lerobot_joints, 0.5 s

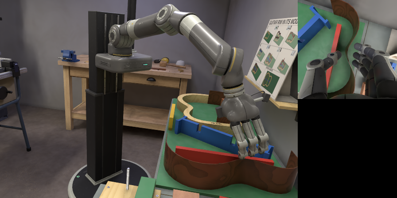R joints 1 70 -29 46 32 69 -11, 879 -103 1001, 31 21 -93, 74 -66 10, 34, tips 0 -30 176, 30 28 178, 0 28 178, -30 28 178. Torso joints 884. Base. Camera 1114 -776 1346, -68 66 -32, 68 73 7
{"j1.pos": 1.4, "j2.pos": 70.4, "j3.pos": -29.1, "j4.pos": 45.9, "j5.pos": 32.3, "j6.pos": 68.8, "j7.pos": -11.3, "grip.pos": 23, "thumb_x.pos": 0.0, "thumb_y.pos": -29.9, "thumb_z.pos": 175.7, "index_x.pos": 30.3, "index_y.pos": 27.8, "index_z.pos": 178.4, "middle_x.pos": 0.0, "middle_y.pos": 27.7, "middle_z.pos": 178.0, "ring_x.pos": -30.3, "ring_y.pos": 27.5, "ring_z.pos": 178.1, "t1.pos": 883.5, "forward.pos": 0.0, "left.pos": 0.0, "turn_left.pos": 0.0}

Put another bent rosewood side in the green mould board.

{"j1.pos": 1.8, "j2.pos": 71.0, "j3.pos": -28.9, "j4.pos": 45.0, "j5.pos": 32.7, "j6.pos": 68.3, "j7.pos": -11.0, "grip.pos": 22, "thumb_x.pos": 0.0, "thumb_y.pos": -29.7, "thumb_z.pos": 175.8, "index_x.pos": 30.3, "index_y.pos": 27.8, "index_z.pos": 178.4, "middle_x.pos": 0.0, "middle_y.pos": 28.0, "middle_z.pos": 177.7, "ring_x.pos": -30.3, "ring_y.pos": 27.4, "ring_z.pos": 178.1, "t1.pos": 883.5, "forward.pos": 0.0, "left.pos": 0.0, "turn_left.pos": 0.0}
